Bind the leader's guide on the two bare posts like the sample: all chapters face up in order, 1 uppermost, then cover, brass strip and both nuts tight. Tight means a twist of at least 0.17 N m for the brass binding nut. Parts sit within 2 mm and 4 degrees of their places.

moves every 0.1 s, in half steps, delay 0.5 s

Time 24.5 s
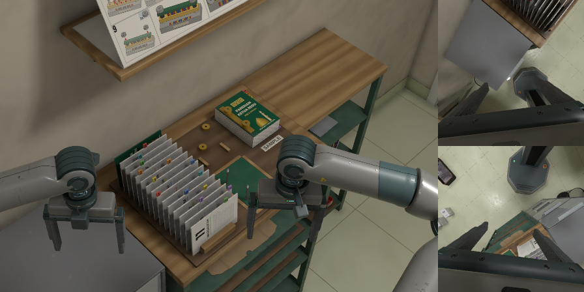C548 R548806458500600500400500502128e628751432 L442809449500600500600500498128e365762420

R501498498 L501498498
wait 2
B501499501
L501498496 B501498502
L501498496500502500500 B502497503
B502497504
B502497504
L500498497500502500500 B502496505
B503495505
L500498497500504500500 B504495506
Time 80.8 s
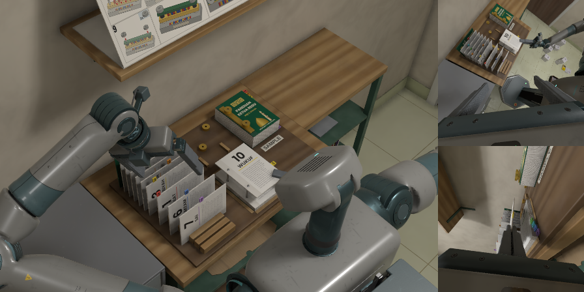C548 R554862550404500527500600500002e683807534 L485779481536589526593467482128e409755406

hold
hold
hold
hold
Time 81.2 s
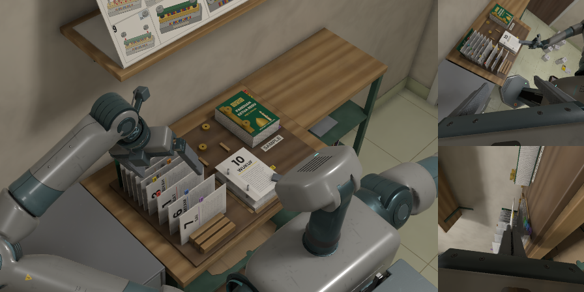C548 R554868550404500527500600500002e684812532 L485779481536589526593467482128e409755406

R502498497
R519498492
R538498486
R559496482
R564488478504498501500
R541464479519486502500
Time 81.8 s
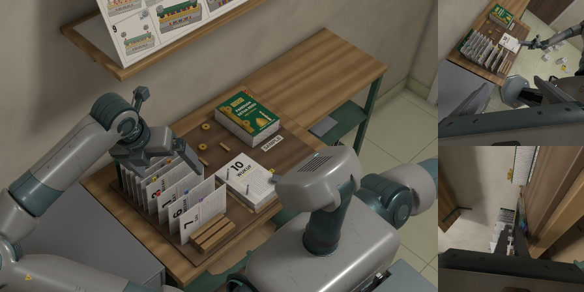C548 R554869550404500527500600499013e684814531 L485779481536589526593467482128e409755406

R504438481536472499500
R468422489548462499500
R446420495554458498500
R432426501556456499500
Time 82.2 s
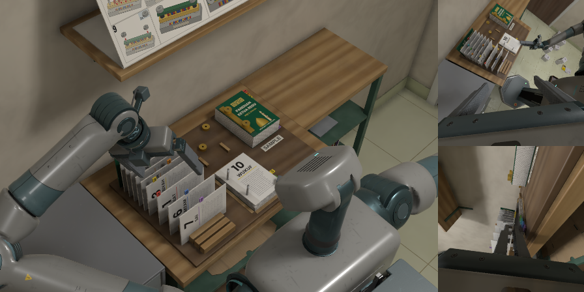C548 R559869549404500527500600500013e684809532 L485779481536589526593467482128e409755406

R421432505556458499500
R416444512553460500500
R415454516550464500500
R414462520546466499500e466598509
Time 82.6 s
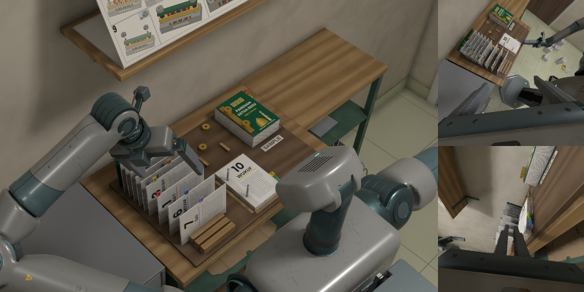C548 R563861546401497515499599515013e683797537 L486779481536589526593467482128e409755406

R411468521546468499500e447604520
R410474522544468498500e430600532
R405478523547466498500e406598544
R399482524550464497500e385594553
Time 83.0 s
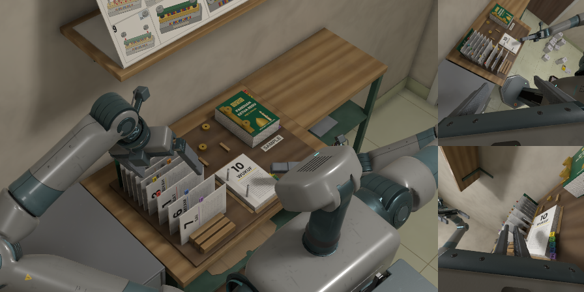C548 R550850547401496489492589545013e681798539 L485779481536589526593467482128e409755406

R394486527552462497500e358594558
R391494528555462497500e342576563
R394500527555462497500
R398506525557460498500
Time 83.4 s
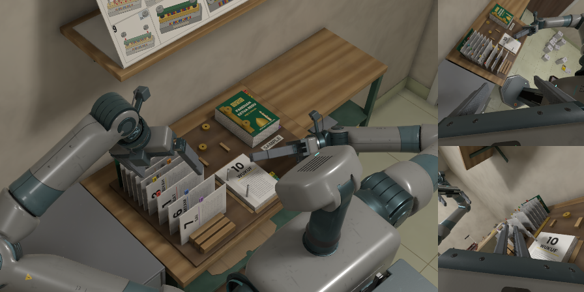C548 R537844550404500471482577562013e674815541 L485779481536589526593468482128e409755406

R409512521557460498500
R420516517557458498500
R436524512557460498500
R451528505557460498500
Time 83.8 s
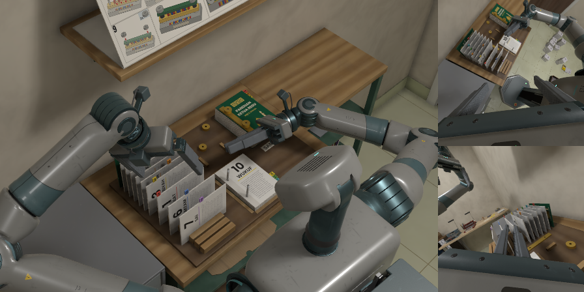C548 R518841555414513451465554576013e652831550 L485779481536589526593468482128e409755406

R469526501544468498500
R484514498527482498500
hold
hold
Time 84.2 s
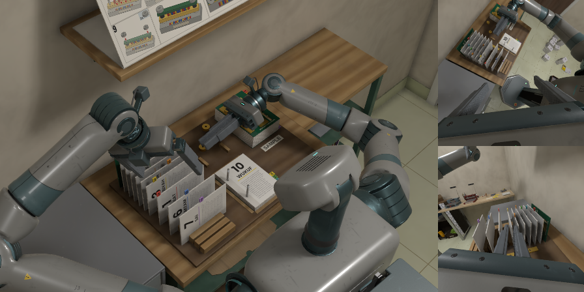C548 R502843560428532439446529579013e625832561 L485779481536589526593468482128e409755406

hold
hold
R481516478500500503500
R466530459
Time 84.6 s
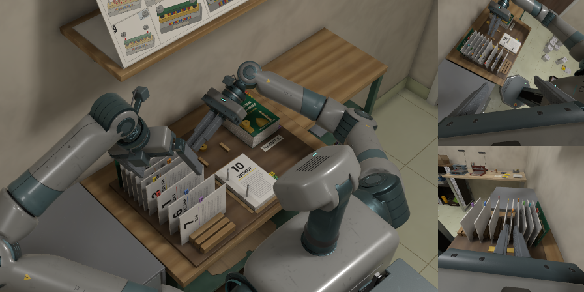C548 R495848560440549436431509572013e610828565 L485779481536589526593467482128e409755406

R459538449
R463530457
R478518473
R489508484500500500487
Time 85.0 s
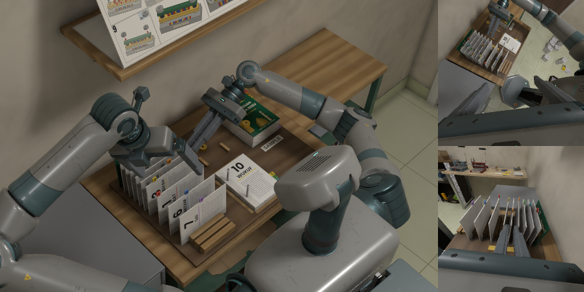C548 R495848560441550437431508572013e610828565 L485779481536589526593467482128e409755406

hold
hold
hold
R501498498502500501500
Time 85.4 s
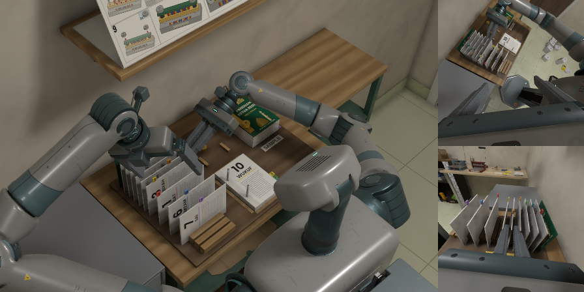C548 R489853554440550437431507572013e607832563 L485779481536589526593467482128e409755406

R502496497503500502500
R504490495506500505500
R502468497
R501442498502500504500
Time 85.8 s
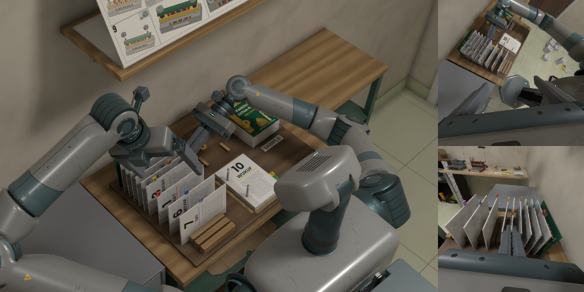C548 R487855552440550437431507572002e606833563 L485779481536589526593467482128e409755406

R497404500493500510500
R496378505484502518500
R497356508475502526500
R500352513469504531500
R504376518460514523500
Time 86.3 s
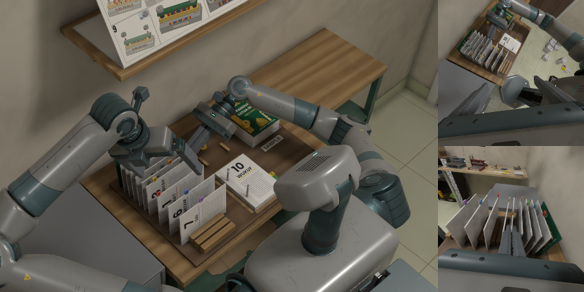C548 R488853552440550438431505572002e607833563 L485779481536589526593467482128e409755406

R509408522452524511500
R521440521447532500500
R538462519445534496500
R558482509445536496500
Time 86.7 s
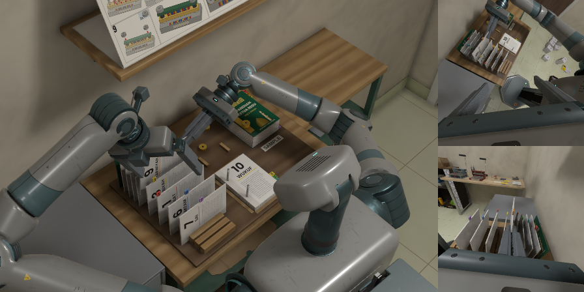C548 R487835553435541436431504572002e607829565 L485779481536589526593467482128e409755406

R575498504444536495500
R589514495444534495500
R599526492445534496500e650512435
R600536488450532497500e648498431
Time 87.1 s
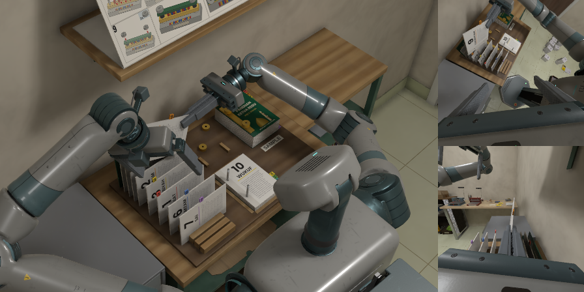C548 R488818556425519436439517577002e612831564 L485779481537589526593467482128e409755406

R596540485452530497500e636490430
R589542485457526497500
R585544484460524497500
R579544485462522497500
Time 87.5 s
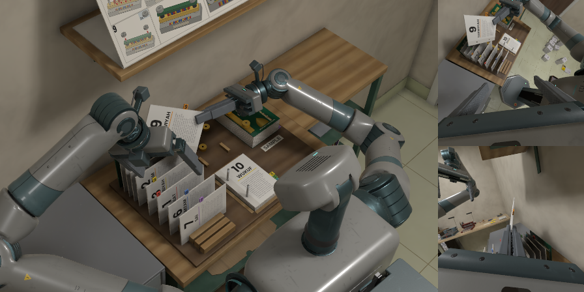C548 R497816558414505448454541579002e633835557 L485779481537589526593467482128e409755406

R579544485465522496500
R578546484465522496500
R578550484464522498500
R576554482461524498500
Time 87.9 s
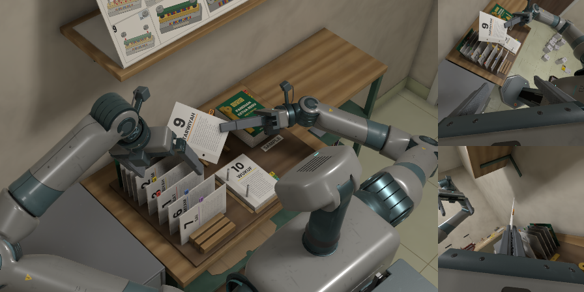C548 R516823556406493468472567569002e658834545 L485779481537589526593467482128e409755406

R579560482457526497500
R582564482454530495500
R579568482449532494500
R570568483446534495500
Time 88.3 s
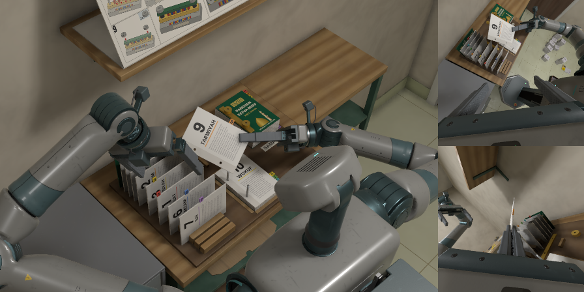C548 R529831555402490483482581556002e673833531 L485779481537589526593467482128e409755406

R554566488445534496500
R539560492450532497500
R521550496465522496500
R508536496
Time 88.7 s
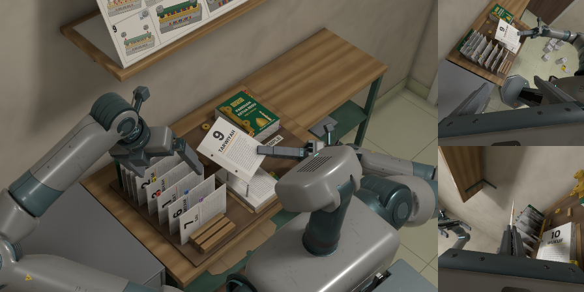C548 R543841552400490501491593537002e685836513 L485779481537589526593467482128e409756406

R501522498
hold
R500502497
hold
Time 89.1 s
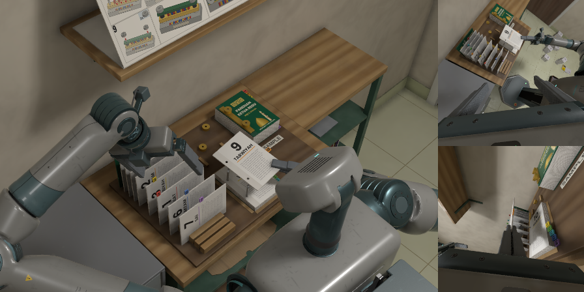C548 R553853550403497522499600507002e691838495 L485779481536589526593467482128e409756406

hold
hold
R501498498
R502504497
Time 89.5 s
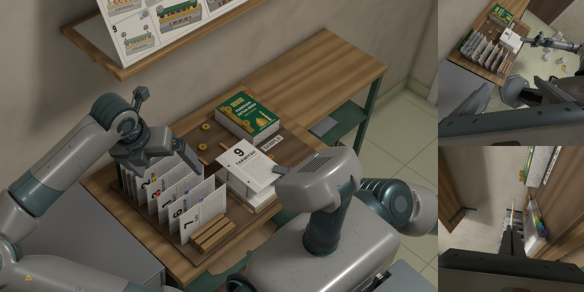C548 R554858550404500527500600500002e691840491 L485779481536589526593467482128e409756406

R502510497499502502500
R501518496
R500522497
R500518497
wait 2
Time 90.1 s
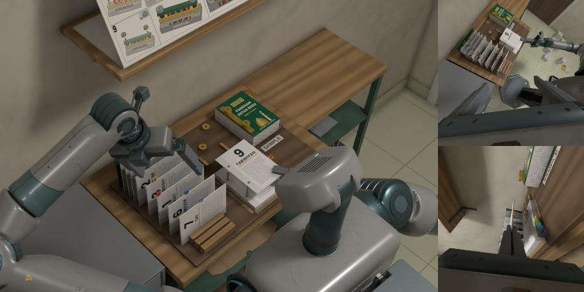C548 R554858550404500527500600500002e691840491 L485779481536589526593467482128e409756406

hold
R501514498
R501530498
R501538498
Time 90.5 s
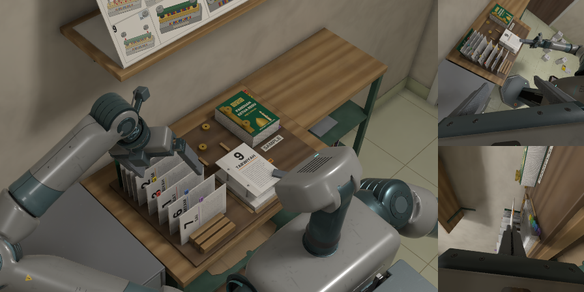C548 R554862550404500528500600499002e690842489 L485779481536589526593467482128e409756406

R500530497502500501511
R500518497
hold
hold
hold
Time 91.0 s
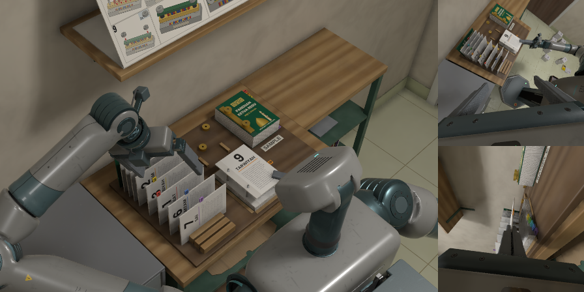C548 R554864550404500528500600499002e690844489 L485779481536589526593467482128e409756406

hold
R504498498
R520498493
R538498486
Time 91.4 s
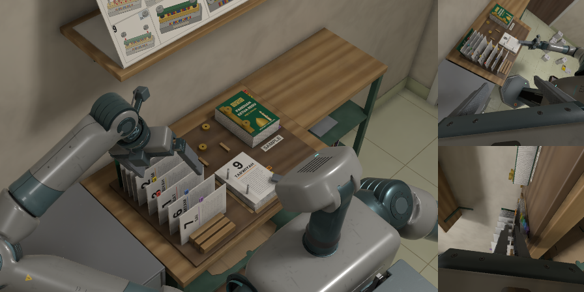C548 R554868550404499528499600500013e688846487 L485779481536589526593467482128e409756406

R557494481
R564488478503498500500
R541462479518486499500
R505436484536472499500
R465418493550462500500
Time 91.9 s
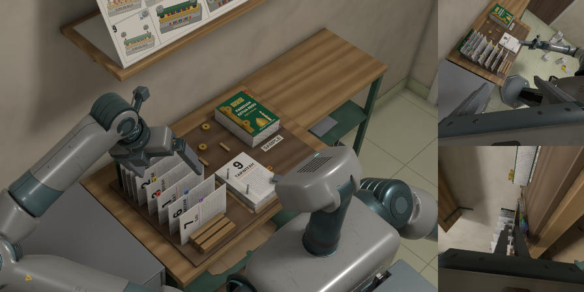C548 R556869550404499528499600500013e688846487 L485779481536589526593467482128e409756406

R439416504556458499500e481466634
R425424513553460500500
R418434518550462497500e453464658
R419444521544466498500e445468649
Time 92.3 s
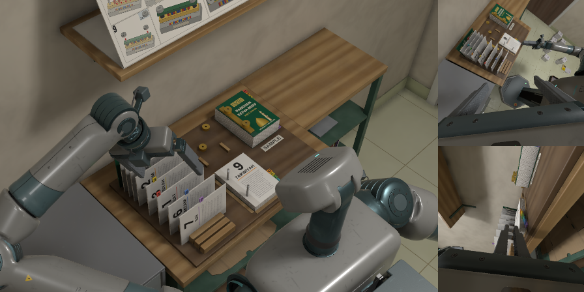C548 R564865546403499524500600505013e694839481 L486779480536589526593467482128e409756406

R422454524540470497500e438476631
R425462526536474499500e433500605
R425466526533476500500e425522586
R425470526533476500500e417540573
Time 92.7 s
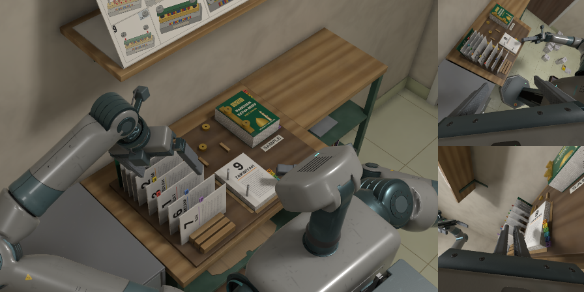C548 R554852548400495500495594534013e692833500 L485779481536589526593467482128e409755406

R422474526531478499500e408550566
R423476529531478499500e396556561
R416478532534476498500e377564560
R407480537537472498500e347570562
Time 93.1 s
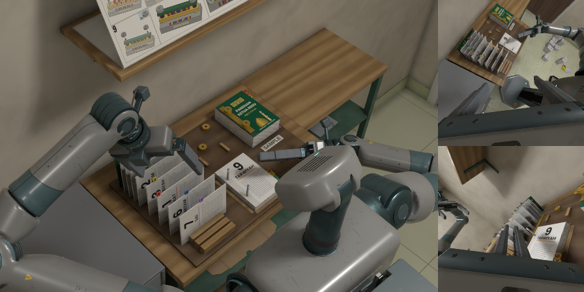C548 R541845552402498481488584553013e682830523 L485779481536589526593468482128e409755406

R396482541541470499500e326558571
R388486545544468498500e317528580
R385490546547468498500
R384496547550466497500
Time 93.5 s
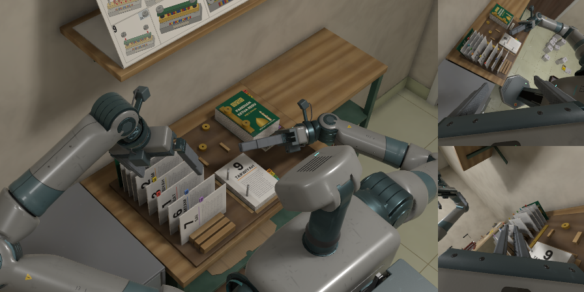C548 R528841557405502468479573565013e667838534 L485779481536589526593468482128e409755406

R384504547552464497500
R388514545555460497500
R395524539557458498500
R411536531558458499500
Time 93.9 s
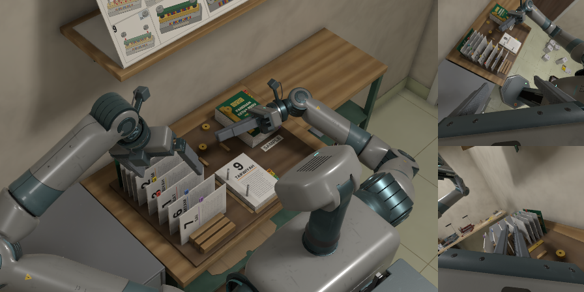C548 R510838564413512452466556576013e640848545 L485779481536589526593468482128e409755406

R430546522558460499500
R454540515547468498500
R477524507
hold
